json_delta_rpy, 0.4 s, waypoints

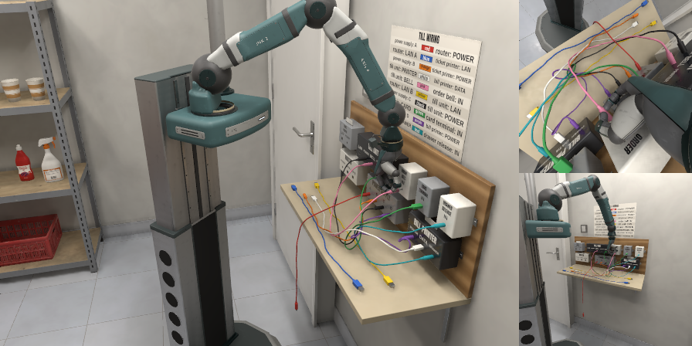R 546 223 1067, 56 -30 -77, -62 47 -63, 0, tips 18 35 106, 19 55 108, 7 45 62. Base. Camera 897 -918 1664, -54 73 -41, 81 58 -3

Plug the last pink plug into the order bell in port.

{"arm": {"position": {"x": 2.4, "y": 2.7, "z": 1.7}, "rotation": {"roll": 0.9, "pitch": -1.9, "yaw": 1.5}, "grip": 0.01, "thumb": {"thumb_x": 0.1, "thumb_y": 7.5, "thumb_z": -3.9}, "index": {"index_x": 1.3, "index_y": -7.9, "index_z": -5.0}, "middle": {"middle_x": 0.0, "middle_y": 0.0, "middle_z": -0.1}}}
